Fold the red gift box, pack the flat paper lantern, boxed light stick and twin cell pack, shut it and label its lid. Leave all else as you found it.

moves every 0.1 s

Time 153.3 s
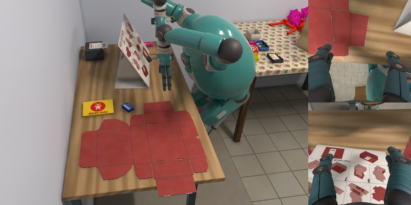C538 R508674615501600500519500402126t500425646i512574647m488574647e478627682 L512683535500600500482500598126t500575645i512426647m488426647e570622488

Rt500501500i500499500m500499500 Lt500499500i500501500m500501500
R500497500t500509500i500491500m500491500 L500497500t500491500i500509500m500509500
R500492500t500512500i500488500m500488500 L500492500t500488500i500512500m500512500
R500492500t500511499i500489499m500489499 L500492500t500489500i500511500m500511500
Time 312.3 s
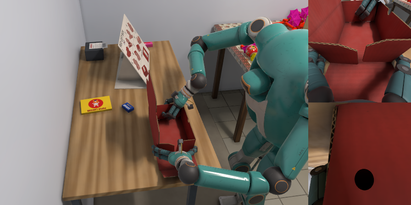C538 R511717508433573486512491401017t500477628i512513627m488510628e559668590 L520717455485543589599508513126t500590636i512412636m488415639e603698400

Rm500498500 Lt500495503i500504502m500504501
R500504500501500501500 Lt500494503
R500504501501500501500 L500501500499501500500i500504502m500504502
L499501500t500493503
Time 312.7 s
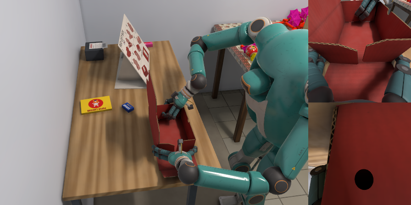C538 R511718508433573487512493401017t500477628i512513627m488509628e559668589 L520717455486543589599508512126t500589636i512412636m488416639e603698400

Rm500499500 Li500505503
L499501500m500505503
Lt500499501i500499501m500499500
R500504500500500501500 Lt500497502i500501501m500501500
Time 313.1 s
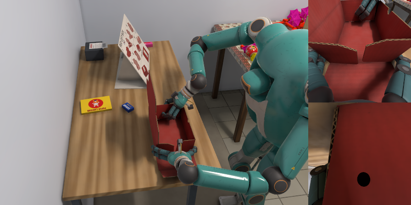C538 R511718508434574488512494401017t500477628i512513627m488509628e559668589 L520717455486543589599509512126t500589636i512410636m488414639e603698400

Rt500501500 Lt500494504i500505503m500504502
Lm500504502
Rm500499500 Lt500495503i500505503m500503502
Rt500501501m500500499 Lt500496502i500503502m500502501
Rm500500499 L499500500t500497502i500502502m500501501
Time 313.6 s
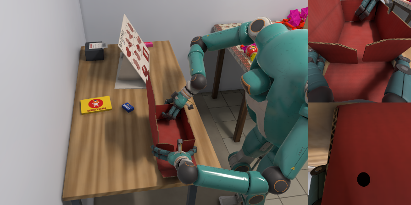C538 R511718508434574488512494401017t500478628i512513627m488509628e559668589 L520717455486543589599508512126t500589636i512411636m488415639e602698400

Rm500500499 L499500500500500499500t500498501i500502501
Rm500499500 L499499500500500498500i500503502m500501500
Rm500499500 L499499501500500498500t500499501i500502501m500501500
L500499501501499497500t500499501m500499500
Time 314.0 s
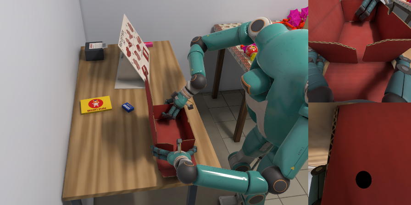C538 R511718508434574488512494401017t500478629i512513627m488510628e559668589 L520717455486544589599507512126t500590636i512409635m488414638e602697400

R500503500t500501499 L500499501501499497500t500497502i500504503m500501501
L500499501500499497500i500504503m500501501
L499499501500500497500t500498501i500504502m500501500
L499500501501500497500i500503502m500499500
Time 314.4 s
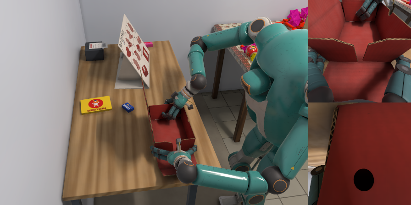C538 R511718508433574488512494401017t500478629i512513627m488510628e559668589 L520716455487544589599503513126t500591635i512408635m488413638e601697400

L499500501t500499501m500499499
L500500501500499498500t500498501
Lm500501500
L500500500
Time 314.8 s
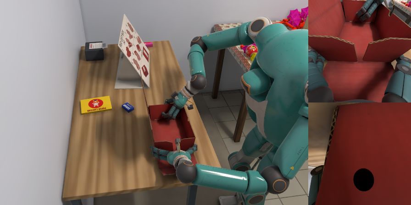C538 R511718509433573488512494401017t500478629i512513627m488510628e559668589 L520716455487544589599501513126t500591635i512408635m488413638e601697400

L499500500t500497502i500504503m500501501
Lt500495503i500506504m500503502
Lt500498502i500503502m500501501
Lt500500499i500499499m500499499
Lt500502498i500497498m500497498
Lt500503497i500496497m500496497
Lt500504496i500495497m500495496
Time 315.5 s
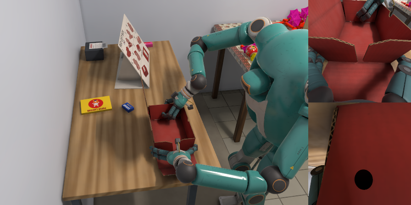C538 R511718508433573488511494401017t500478629i512513627m488510628e559668589 L519716456487544589599501513126t500593633i512406634m488411636e601697400

Rm500499500 Lt500505496m500492496
Lm500493496
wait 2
Rt500501499 Lm500499499
hold
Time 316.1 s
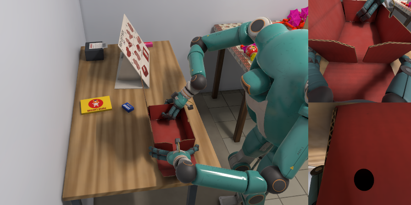C538 R511718508433574488511494401017t500477628i512513627m488510628e559668589 L519716455487544589599501513126t500597629i512403632m488403632e601697400

L500500501500499500500
hold
L500500501500499500500
Rt500502500 L500500501500499500500
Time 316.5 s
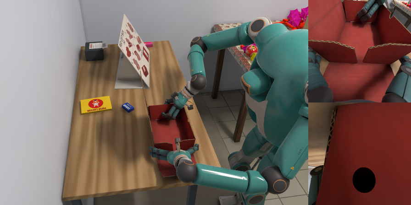C538 R511718508433573488511494401017t500477628i512513627m488510628e559668589 L519716456486544589599501515126t500597629i512403632m488404632e602697400

hold
Rm500498500
hold
hold
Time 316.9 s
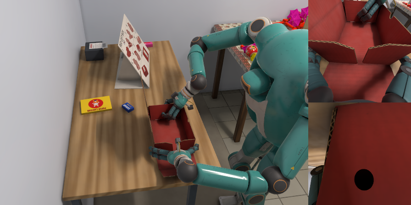C538 R511718508433573488511494401017t500477629i512513627m488509629e559668589 L519716456486544589599501515126t500597629i512403632m488404632e602697400

hold
Rt500502500 L499500501t500492507i500509506m500509506
L499500502t500489509i500513508m500513508
Rm500499499 L500500502t500488509i500512508m500512508
L500500503t500501499i500497498m500511507
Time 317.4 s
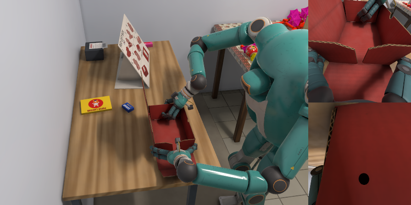C538 R511718508433573488511494401017t500477629i512513627m488509629e559668589 L519716456486544589599501515126t500592635i512409636m488413639e602697400

Lt500495503i500499499m500502501
Lt500491505i500503501m500505502
Lt500485509i500510506m500508504
Rm500500499 Lt500484509i500512506m500511505
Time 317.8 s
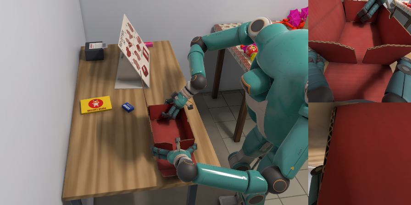C538 R511718509433573488511494401017t500477629i512513627m488509628e559668589 L519716456486544589599501515126t500590635i512408635m488414639e602698400

Lt500487507
Rt500503500 Lt500489506m500510505
Li500504502
Rm500499500
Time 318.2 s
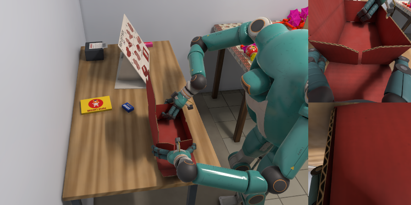C538 R511718509433573488511494401017t500477629i512513627m488510628e559668589 L519716456486544589599501515126t500587638i512414638m488416640e602697400

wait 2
L500500500500500500500m500510505
hold
Li500504502m500512505
Rt500503499
Rm500498499 L500500500
hold
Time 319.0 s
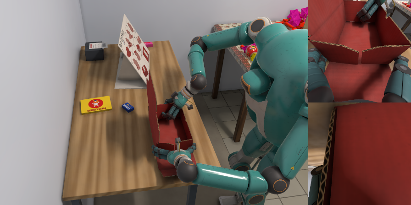C538 R511718509433573488511494401017t500477629i512513627m488510628e559668589 L520716456486543589599501515126t500587638i512415638m488416641e602697400

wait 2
Rm500498500 Lt500494504i500502502m500508504
Rt500504499 Lt500498501i500501500m500502501
Lt500501499i500499499m500499499
Li500499499m500499499
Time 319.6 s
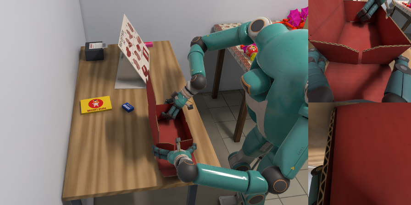C538 R511718509433573488511494401017t500478629i512513627m488510628e559668589 L520716456486543589599501515126t500589637i512414637m488415640e602697400

hold
Rt500503499
hold
Lt500497502
Rm500499499 Li500503502
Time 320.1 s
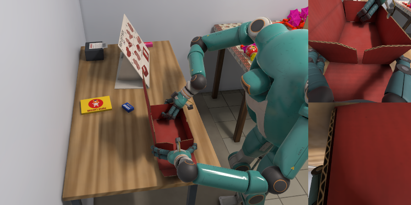C538 R511718509433573488511494401016t500478629i512513627m488509628e559668589 L520716456486544589599501515126t500590636i512411636m488414639e602698400

Lt500496502
L499501502i500504502m500501501
L499501504
Rt500502499 Lt500496503i500505503m500502501
Lt500495503
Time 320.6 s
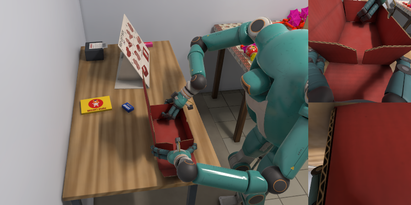C538 R511718509433573488511494401017t500478629i512513627m488510628e559668589 L519716456486544589599501515126t500591635i512411636m488414639e602698400

hold
Lt500494504i500506504
Lt500494504
Rt500503500 Lt500493504i500507504
Lm500503501
Rt500504500i500499503m500503502 Lt500493505i500508505m500503502
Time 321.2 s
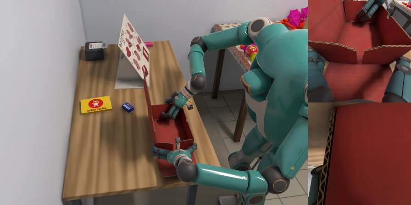C538 R511718509433573488511494401017t500477629i512513627m488510628e559668589 L520716456486543589599501515126t500589636i512411636m488414639e602698400

R501504499499500500500 Lt500493504
Rt500503500i500498502m500502502 Li500508504m500503502
Rt500504500i500501501 Lt500492505i500508504
R501505498t500506498i500500499m500498499
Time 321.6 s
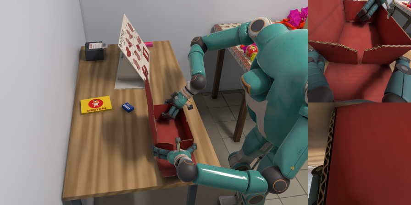C538 R511718509433574489511494401017t500478630i512513630m488512630e559668589 L520716456486543589599501515126t500589636i512413637m488414639e602697400

Rt500508497i500498498m500497498
R501505498500499500500
R501506498 Lt500492505m500504502
R502507498500499501500m500498500
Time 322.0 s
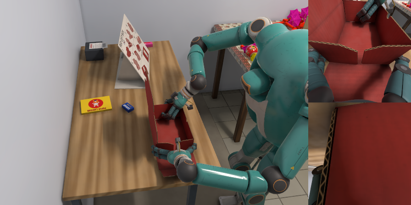C538 R510718509433574490510495401015t500479629i512512629m488510629e559668589 L520716456486543589599501515126t500589637i512413637m488414639e602697400

R502508498501499501500 Lt500491504
R502509498501499501500
R502510497501499501500
R502511497501499501500t500507498m500499499
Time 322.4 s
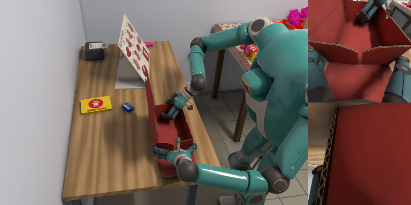C538 R510719509433574492510499401013t500480629i512511628m488509629e558668588 L520716456486544589599501515126t500587637i512413637m488414639e602697400

R502512498501499501500 L499500503
R502513498501499501500
R502514498501498501500
R502514497 Lt500494503
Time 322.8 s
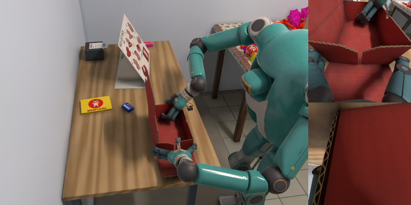C538 R510720509433574494511502401013t500480629i512511628m488509629e558669586 L520716456486543589599501515126t500587637i512413637m488414639e602698400

R502514498500499502500
R502514498 Lt500495503
hold
L499500503500500500500t500494504
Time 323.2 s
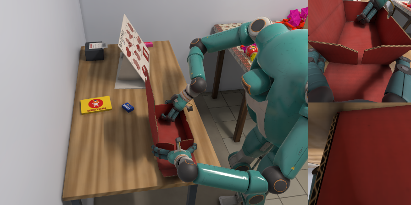C538 R510720509434575496510503401013t500480629i512511628m488509629e557669585 L520716456486543589599501515126t500589636i512413637m488414639e602698400

hold
hold
R502513498 Li500506503m500504502
R502515498 Lt500493505
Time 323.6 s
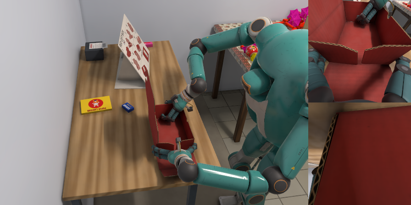C538 R510721509433574496510504401013t500480628i512511628m488509629e557669585 L520716456486543589599501516126t500589636i512413637m488414639e602698400

R502517498
R502518498 Lt500492505
R502518498i500500501 Lt500491505
R502519498
Lt500491505m500505502
R502519499
Lt500491505
hold
Rt500505499i500500501 Li500505503
R502515499t500502500
